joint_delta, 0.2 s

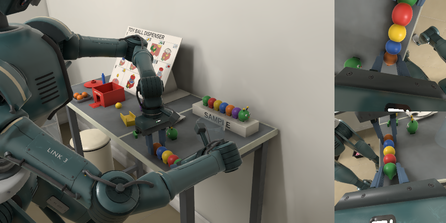R joints 54 19 -63 62 -68 88 -94, 438 -4 23, -51 67 -54, 79 61 1, 33. L joints 75 35 -95 115 -107 83 26, 370 99 22, 1 0 -100, -83 -56 -1, 34. Torso joints 365. Base. Camera 406 -790 574, 0 90 -43, 100 -3 -5

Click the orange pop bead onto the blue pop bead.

R498503501504499493505467 L499504499503499499499466 B500500500
